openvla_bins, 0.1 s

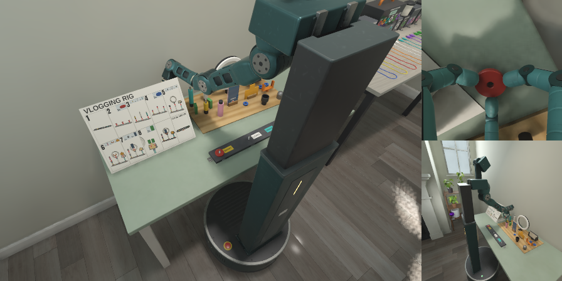R -238 -164 1240, -6 68 73, 59 -57 58, 35, tips 0 -27 136, 22 12 136, -21 12 136. Base. Camera 846, 0 -65 -76

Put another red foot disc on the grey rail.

131 124 126 129 129 131 34 128 128 128 128 128 128 128 128 128 128 128 128
